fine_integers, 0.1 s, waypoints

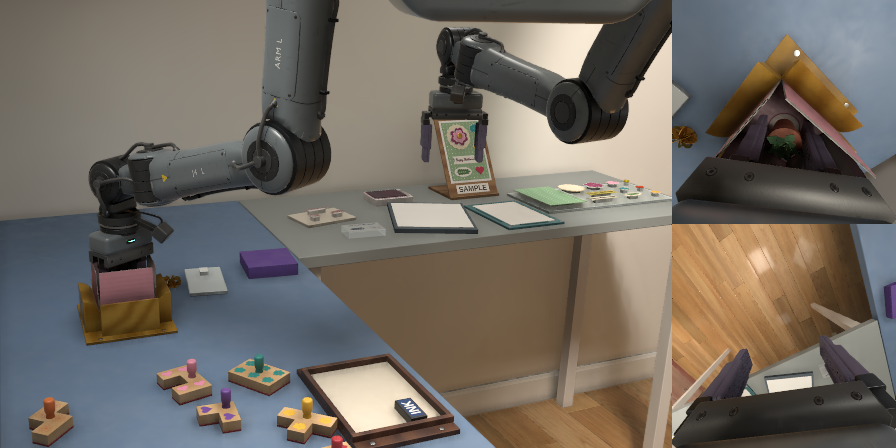R 531 -64 236, 0 0 -100, 0 100 0, 94. L 294 535 38, 0 0 -100, -76 65 0, 46. Base. Camera -984 275 561, 95 -7 -29, -7 -100 2
53102,-6392,23579,3,31412,-1,9400,29418,53467,3799,-13119,28508,-4,4578,0,0,0

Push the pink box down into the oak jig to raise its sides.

53104,-6397,23608,2,31415,1,9400,29418,53467,1599,-13115,28485,14,4586,-44,-18,3
